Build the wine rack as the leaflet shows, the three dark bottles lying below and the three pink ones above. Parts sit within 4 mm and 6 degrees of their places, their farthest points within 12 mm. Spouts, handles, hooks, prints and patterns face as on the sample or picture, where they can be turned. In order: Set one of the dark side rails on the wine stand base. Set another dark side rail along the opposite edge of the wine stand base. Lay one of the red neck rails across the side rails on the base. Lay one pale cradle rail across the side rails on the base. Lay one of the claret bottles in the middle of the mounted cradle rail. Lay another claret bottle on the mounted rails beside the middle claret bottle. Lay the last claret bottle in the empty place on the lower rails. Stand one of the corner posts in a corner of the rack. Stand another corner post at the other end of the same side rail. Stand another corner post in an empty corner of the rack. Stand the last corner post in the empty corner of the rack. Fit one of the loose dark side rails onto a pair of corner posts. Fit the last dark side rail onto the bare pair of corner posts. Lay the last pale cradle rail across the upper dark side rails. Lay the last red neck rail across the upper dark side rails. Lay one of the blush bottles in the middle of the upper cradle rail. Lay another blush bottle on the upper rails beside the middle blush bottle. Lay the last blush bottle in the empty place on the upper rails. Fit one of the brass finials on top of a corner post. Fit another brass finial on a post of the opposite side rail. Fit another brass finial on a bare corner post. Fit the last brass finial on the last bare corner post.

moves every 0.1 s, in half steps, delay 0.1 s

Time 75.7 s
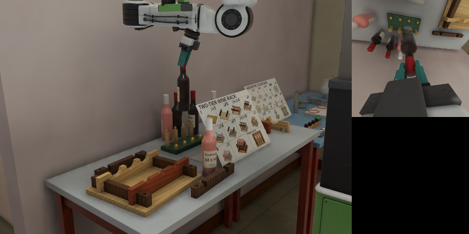C516 R503557654467594512466500406027e461499589

R486554403500472500500e483502444
R489554401498472499500e485500444
R490554404498474499500e485514442
R492564409498476499500
R493570420500478500500
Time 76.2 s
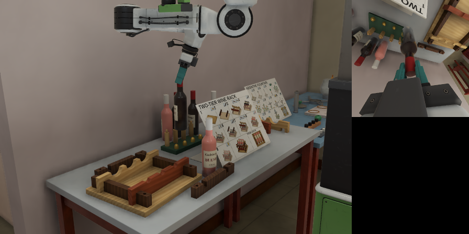C516 R499572629466594504490500401027e456503574

R496578429498480499500
R497582440498482499500
R499576451498486499500
R501564465500490500500
R502544475500494500500
